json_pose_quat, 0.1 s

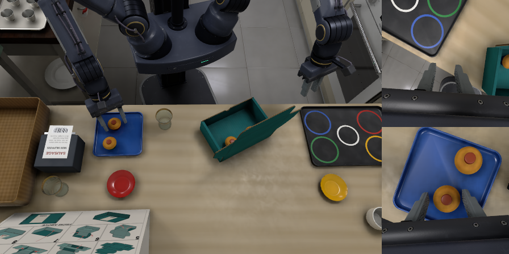R 391 -368 30, 40 7 -91, 16 -99 0, 59. L 530 289 153, 26 4 -97, 14 -99 0, 34. Base. Camera 834 -274 875, -37 17 -91, 32 94 5
{"right": {"position": [0.391, -0.368, 0.030], "rotation": [0.018, -0.975, -0.080, -0.207], "gripper": 0.059}, "left": {"position": [0.530, 0.289, 0.153], "rotation": [0.011, -0.989, -0.067, -0.130], "gripper": 0.034}, "base": [0.000, 0.000, 0.000]}

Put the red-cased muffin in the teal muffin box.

{"right": {"rotation": [0.018, -0.975, -0.080, -0.206], "gripper": 0.056}, "left": {"position": [0.531, 0.289, 0.153]}}
